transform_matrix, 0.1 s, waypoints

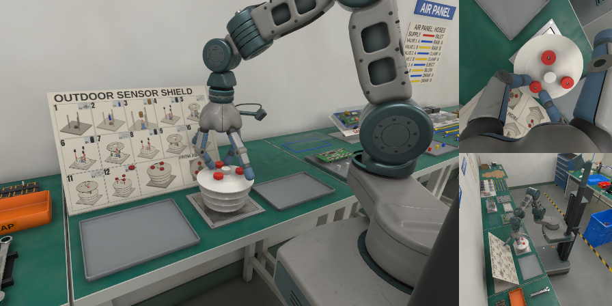R 465 184 112, 1 0 -100, -27 96 0, 26, tips 0 -23 157, 123 0 138, 0 22 157, -124 0 138. Base. Camera -136 396 411, 85 -34 -40, -35 -94 5
matrix: -0.964 -0.267 0.006 0.465 -0.267 0.964 -0.003 0.184 -0.005 -0.005 -1.000 0.112; gripper: 0.026; thumb: 0.000 -0.023 0.157; index: 0.123 0.000 0.138; middle: 0.000 0.022 0.157; ring: -0.124 0.000 0.138
base: 0.000 0.000 0.000

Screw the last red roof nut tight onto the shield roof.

matrix: -0.783 -0.622 -0.005 0.464 -0.622 0.783 -0.005 0.184 0.007 -0.001 -1.000 0.112; gripper: 0.027; index: 0.123 0.000 0.139; middle: 0.000 0.023 0.158; ring: -0.123 0.000 0.139
base: 0.000 0.000 0.001
